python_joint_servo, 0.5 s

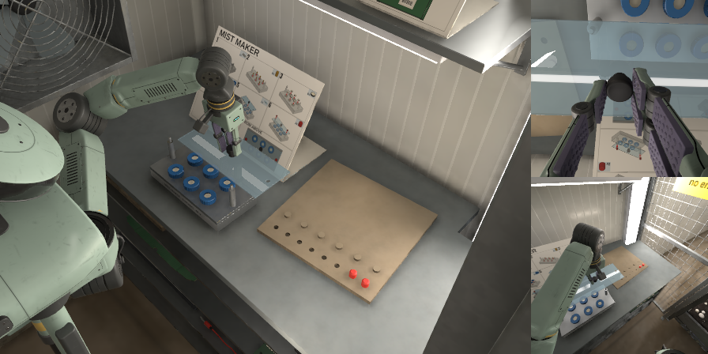R joints -63 111 59 105 67 108 126, 654 33 200, 15 1 -99, -3 100 1, 26. Torso joints 577. Camera 33 -721 1074, 49 50 -71, 71 -70 0
arm.servo_j([-1.094, 1.935, 1.023, 1.836, 1.169, 1.877, 2.204])
arm.gripper.move(0.026)
torso.move(0.577)

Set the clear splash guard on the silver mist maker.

arm.servo_j([-1.387, 1.891, 1.023, 1.951, 1.141, 1.818, 2.392])
arm.gripper.move(0.012)
